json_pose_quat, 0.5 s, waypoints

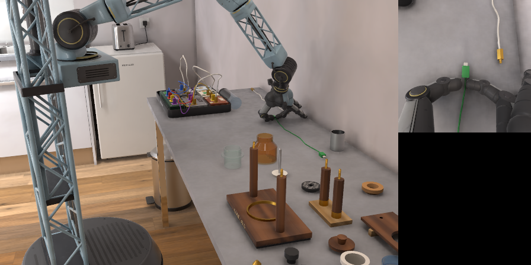R 829 -163 8, 19 47 -86, 97 -22 10, 6, tips 0 -17 158, 30 125 157, 0 13 160, -30 125 157. Base. Camera -250 -1659 599, 41 85 -33, 90 -44 -3
{"arm": {"position": [0.829, -0.163, 0.008], "rotation": [0.123, -0.747, -0.611, -0.231], "gripper": 0.006, "thumb": [0.000, -0.017, 0.158], "index": [0.030, 0.125, 0.157], "middle": [0.000, 0.013, 0.160], "ring": [-0.030, 0.125, 0.157]}, "base": [0.000, 0.000, 0.000]}

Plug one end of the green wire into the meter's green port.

{"arm": {"gripper": 0.000, "thumb": [0.000, -0.010, 0.158], "middle": [0.000, 0.003, 0.160]}}
